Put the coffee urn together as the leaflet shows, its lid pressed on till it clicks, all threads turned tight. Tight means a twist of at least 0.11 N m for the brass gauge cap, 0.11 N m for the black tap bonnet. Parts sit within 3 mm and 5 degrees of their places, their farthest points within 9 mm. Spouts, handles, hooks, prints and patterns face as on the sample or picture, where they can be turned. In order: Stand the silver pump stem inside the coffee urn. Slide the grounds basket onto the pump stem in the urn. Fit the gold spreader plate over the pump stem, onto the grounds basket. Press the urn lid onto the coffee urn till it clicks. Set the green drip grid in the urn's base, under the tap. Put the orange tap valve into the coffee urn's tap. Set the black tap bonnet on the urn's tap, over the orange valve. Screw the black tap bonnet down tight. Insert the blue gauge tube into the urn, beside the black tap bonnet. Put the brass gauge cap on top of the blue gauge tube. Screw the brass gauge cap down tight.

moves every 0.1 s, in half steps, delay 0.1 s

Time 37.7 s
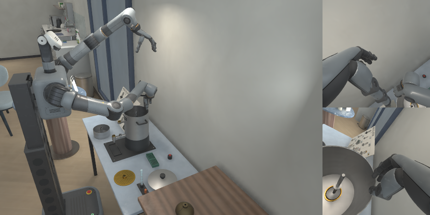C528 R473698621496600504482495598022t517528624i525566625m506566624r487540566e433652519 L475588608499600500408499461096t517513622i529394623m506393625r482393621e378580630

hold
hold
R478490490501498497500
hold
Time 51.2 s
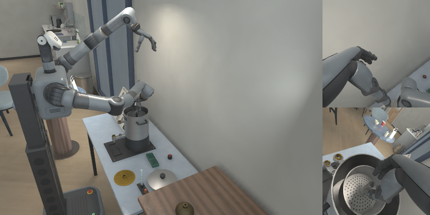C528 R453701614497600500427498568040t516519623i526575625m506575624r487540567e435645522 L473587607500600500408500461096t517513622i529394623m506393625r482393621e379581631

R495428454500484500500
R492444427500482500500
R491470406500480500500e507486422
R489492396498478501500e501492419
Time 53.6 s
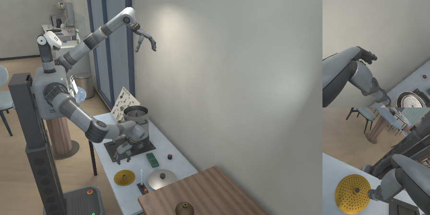C528 R442749522500600500405499468040t516519623i526575625m506575624r487540567e422656472 L473587607500600500408500461096t517513622i529394623m506393625r482393621e379580631

R498568496
R499544498499496498500
R500520500
hold
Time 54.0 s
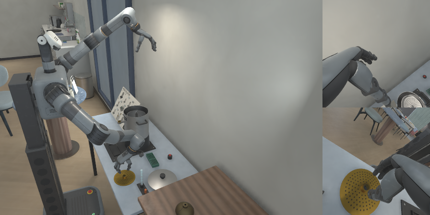C528 R442764521500600500408500461040t516519623i526575625m506575624r487540567e421664478 L473587607500600500408500461096t517513622i529394623m506393625r482393621e379580631

hold
hold
R500514500
R500530500t500503500i500497500m500497500
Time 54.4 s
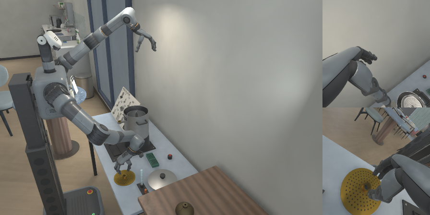C528 R442765521500600500408500461040t516519623i526575625m506575624r487540567e421664478 L473587607500600500408500461096t517513622i529394623m506393625r482393621e379580631

R500538500t500505500i499495500m500495500
R500538500t500505500i499495500
R500534500t500504500i499495500m500495500
R501526502t500503500i499494500m500495500
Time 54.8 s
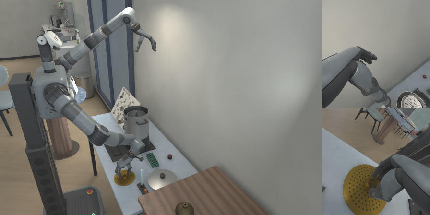C528 R442773521500600500408500461030t517524623i526570625m506570624r487540567e420669482 L473587607500600500408500461096t517513622i529394623m506393625r482393621e379580631

R500514500t500503500i499494500m500495500
Rt500504500i499494500m500495500
Rt500499500i500500499m500495500
R500500500i500500499m500495500
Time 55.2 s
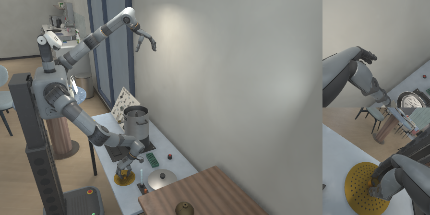C528 R442776521500600500408500461023t516526624i525565625m506564625r487540567e420671484 L473587607500600500408500461096t517513622i529394623m506393625r482393621e379580631

Rt501502500i500497500m500500499
Rt501508499i500495500m500499499r500500499
Rt501510498i499494499r500500497
Rm500498499
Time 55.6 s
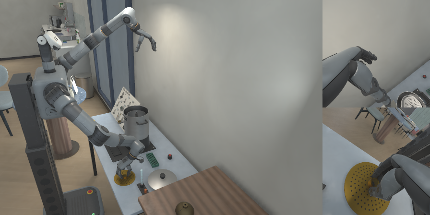C528 R442776521500600500408500461022t517526624i525564625m506563624r487540566e420671484 L473587607500600500408500461096t517513622i529394623m506393625r482393621e379580631

R500498500i500494498m500497499r500500497
R500482500r500500497
R500460500500502500500r500500497
R501430502500508500500
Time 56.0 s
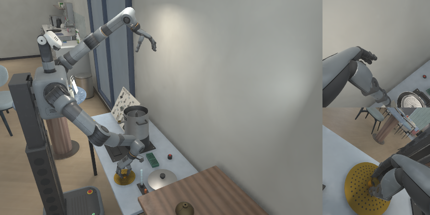C528 R442772521500600500408500461021t516526623i525564625m506562624r487540561e420668482 L473587607500600500408500461096t517513622i529394623m506393625r482393621e379580631

R501408506500514500500t501509498r500500497
R501396513500516500500t501510498i499493498m500497499e511444456
R502392519500518500500t501511498m500496499r500501498e511446465
R502392525501522502500r500501498e509450472
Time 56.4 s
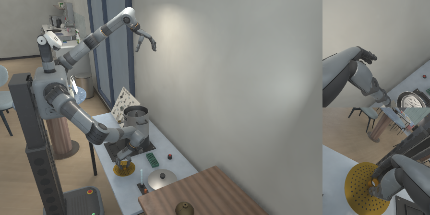C528 R442754523501600500405501470021t516526623i525564625m506562624r487540559e422661474 L473587607500600500408500461096t517513622i529394623m506393625r482393621e379581631

R504394533501524502500
R505396541499524503500r500501499
R506400548499526503500
R506404554501526502500
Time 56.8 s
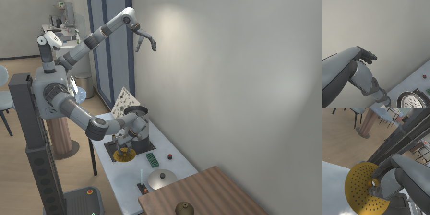C528 R443731530501600500401501487021t516526624i525564625m506562625r487542557e423651469 L473587607500600500408500461096t517513622i529394623m506393625r482393621e379581631

R505408561500526500500
R506412567500528500500
R508416573501530502500e519480524
R509420579501528502500e523480533
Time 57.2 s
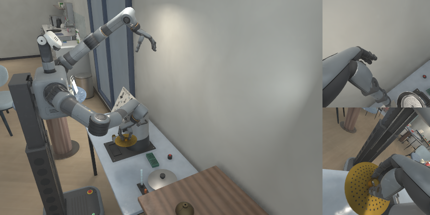C528 R444712544501600500400501508021t516526624i525564625m506562625r487542557e426645471 L473587607500600500408500461096t517513622i529394623m506393625r482393621e379581631

R510426581500528500500e523486538
R509432586500528500500e523488542
R509436590501528502500
R511440594500528500500
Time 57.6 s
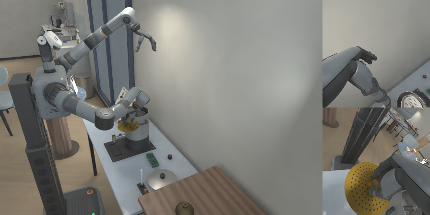C528 R446696561500600500404500528021t516526624i525564625m506562625r487542557e431642479 L473587607500600500408500461096t517513622i529394623m506393625r482393621e379580631

R510444596500528500500
R511450598502526499500
R511458600502526499500
R511468604502524499500e515488579
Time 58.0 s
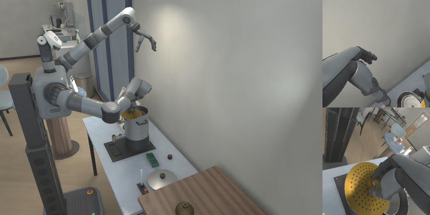C528 R449685582500600500412500547021t516526624i525564625m506562625r487542557e436640492 L473587607500600500408500461096t517513622i529394623m506393625r482393621e379580631

R510478607500524500500e510488583
R512498606502522499500e504494583
R511522598502520499500
R508550573501518497500
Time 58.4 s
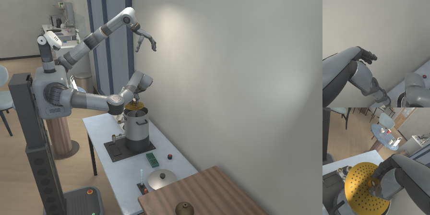C528 R451682605499600500421500561021t516526624i525564625m506562625r487542557e438638510 L473587607500600500408500461096t517513622i529394623m506393625r482393621e379580631

R505572546501514497500
R504568520501508497500
R502550504502504499500
R500526496
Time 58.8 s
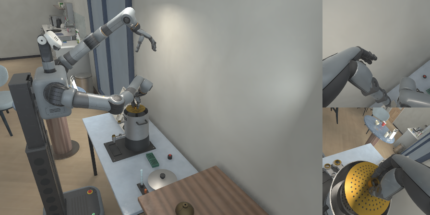C528 R452695614500600499427500568021t516526624i525564625m506562625r487542557e436643520 L473587607500600500408500461096t517513622i529394623m506393625r482393621e379580631

Rt502508498m500498499r500501500
hold
R500500500
hold
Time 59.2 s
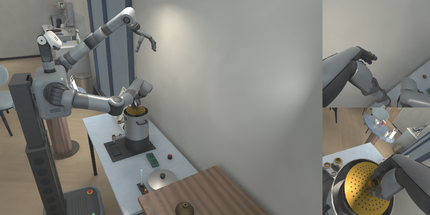C528 R452697613500600500427500568021t516526624i525564625m506562624r486543557e436645519 L473587607500600500408500461096t517513622i529394623m506393625r482393621e379580631

R502508499501500497500
R504516500503500497500
R504520498
R500516500
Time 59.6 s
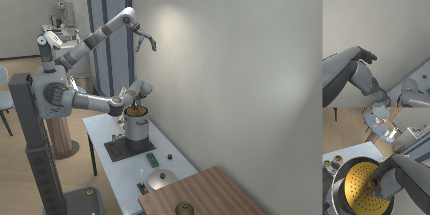C528 R453699613501600501427500568021t517526623i525564625m506562624r486543557e436646519 L473587607500600500408500461096t517513622i529394623m506393625r482393621e379580631

R498514501t502510498m500497499
R498512501t502511498
Ri499492498
R500502500
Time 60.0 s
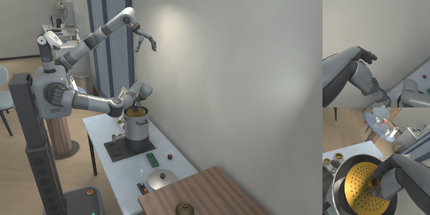C528 R453702614501600501427500568021t517526624i525564625m506562624r486543557e435647519 L473587607500600500408500461096t517513622i529394623m506393625r482393621e379580631

hold
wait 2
R501500497498500501500
R501504497
R500510500
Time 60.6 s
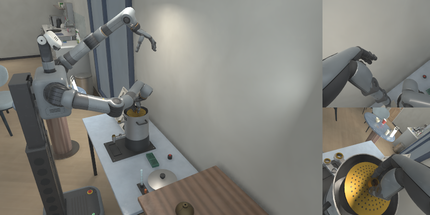C528 R453702613501600501427500568021t517526624i525564625m506562624r486543557e435647519 L473587607500600500408500461096t517513622i529394623m506393625r482393621e379580631

R500512500
R500512500e501498502
R498512501
R500510500
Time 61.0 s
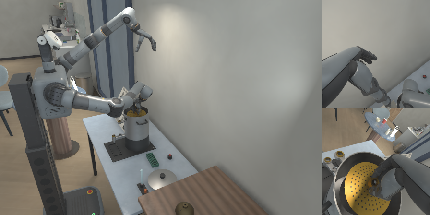C528 R453705613501600501427500568021t517526624i525564625m506562624r486543557e435648520 L473587607500600500408500461096t517513622i529394623m506393625r482393621e379580631

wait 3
Rt500506499i500496499m500498500
Rt501500500i500499500m500499500
Rt500499500i500501500m500501500
Rt500499500i500502500m500502500
R500500500t500498500i500502500m500503500
Rt500497500i500503500m500503500
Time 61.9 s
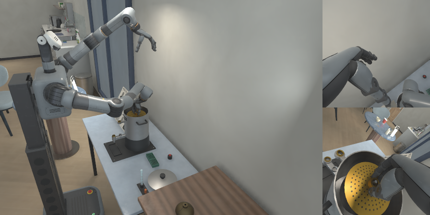C528 R453706613501600501427500568024t517524624i525566625m506564625r486543557e435648520 L473587607500600500408500461096t517513622i529394623m506393625r482393621e379580631

Rt500492500i501510500m500510500r500499504
Rr500499505
Rt500497500i501505500r500499505
Rt500501500r500499505
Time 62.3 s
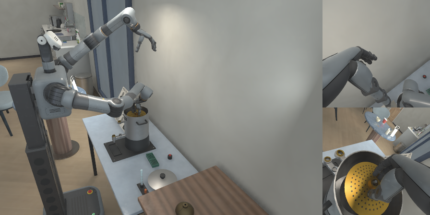C528 R453706613501600501427500568040t517517624i526575625m506573625r487542561e435648520 L473587607500600500408500461096t517513622i529394623m506393625r482393621e379580631

R498492501t500499500i500502500m500503500r500499504
R497476499t500497500i500504500m500505500r500499503
R499456498r500499502
R501442497500504500500
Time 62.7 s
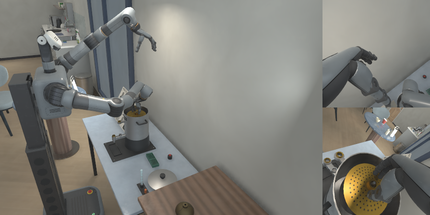C528 R453703613501600501427500568045t517516624i526578625m506578625r487540566e435647520 L473587607500600500408500461096t517513622i529394623m506393625r482393621e379580631

R506432489500510500500
R516424471500518500500
R528428448498526501500e511464432
R539448426498530501500
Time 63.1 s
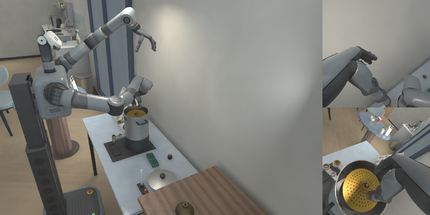C528 R455688609501600501434501575048t517515624i526579625m506579625r487540567e437642514 L473587607500600500408500461096t517513622i529394623m506393625r482393621e379580631

R547470414501534502500
R549490408501536502500
R548502411500536500500
R546510416500536500500e480492421
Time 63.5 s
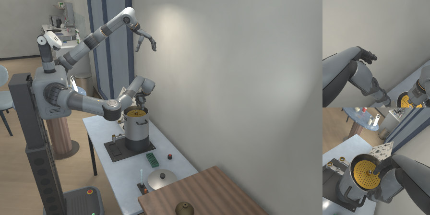C528 R465682591501600500455500590048t517515624i526579625m506579625r487540567e437638495 L473587607500600500408500461096t517513622i529394623m506393625r482393621e379581631

R544516421498536501500e479486428
R542520422498538501500
R543524424500538500500
R542526427500536500500
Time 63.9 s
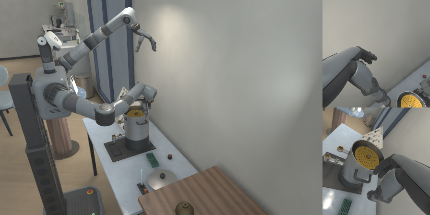C528 R475686574501600500482500598048t517515624i526579625m506579625r487540567e432636479 L473587607500600500408500461096t517513622i529394623m506393625r482393621e379581630

R538530428500536500500
R539530430500536500500
R537532431500538500500
R536536434500538500500
